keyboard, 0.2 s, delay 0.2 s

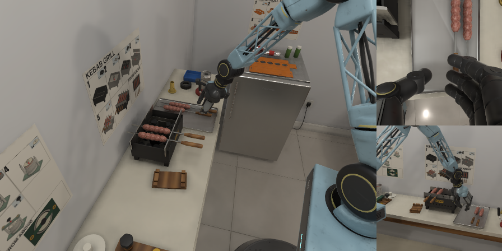R 108 687 919, -30 92 27, 28 -18 94, 24, tips 0 -25 175, 30 22 178, 0 23 178, -30 22 178. Base. Camera 1658, 3 66 75, 100 -4 0

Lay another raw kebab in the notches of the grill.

> d3 f15 w19 k3 l6
